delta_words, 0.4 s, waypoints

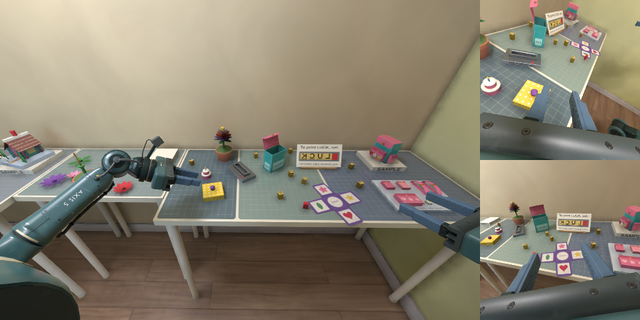R 396 303 279, -27 26 93, 94 -13 31, 68. L -139 366 439, 85 46 28, 35 -8 -93, 34. Base. Camera 1203, 0 56 83, 100 0 0

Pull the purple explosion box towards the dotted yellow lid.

R left 15 down 110 away 99 tipnear 24 cw 5 tipright 2 L left 16 down 36 away 130 tipnear 7 ccw 9 tipleft 24 B500500500
